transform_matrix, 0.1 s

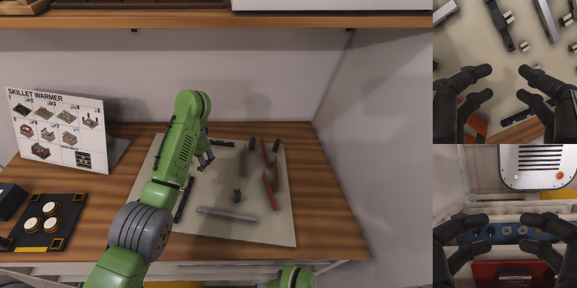R 173 -191 767, 0 0 -100, 0 100 0, 34, tips 19 -25 130, 18 25 131, -18 25 131, -18 -25 130. L 541 65 1009, 4 2 -100, 65 75 4, 32, tips 18 24 147, 18 -24 146, -18 -24 147, -18 24 146. Base. Head 0 49. Camera 110 -1 1592, 66 0 -75, 0 -100 0
right matrix: -1.000 -0.001 0.004 0.173 -0.001 1.000 -0.002 -0.191 -0.004 -0.002 -1.000 0.767; gripper: 0.034; thumb: 0.019 -0.025 0.130; index: 0.018 0.025 0.131; middle: -0.018 0.025 0.131; ring: -0.018 -0.025 0.130
left matrix: -0.755 0.655 0.044 0.541 0.656 0.755 0.019 0.065 -0.020 0.043 -0.999 1.009; gripper: 0.032; thumb: 0.018 0.024 0.147; index: 0.018 -0.024 0.146; middle: -0.018 -0.024 0.147; ring: -0.018 0.024 0.146
base: 0.000 0.000 0.000
head: -0.001 0.851

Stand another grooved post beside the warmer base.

right matrix: -1.000 -0.001 0.005 0.173 -0.001 1.000 -0.002 -0.191 -0.005 -0.002 -1.000 0.767
left matrix: -0.622 0.783 0.029 0.520 0.783 0.622 0.009 0.014 -0.011 0.028 -1.000 1.009; middle: -0.018 -0.023 0.147; ring: -0.018 0.023 0.146
head: -0.003 0.851
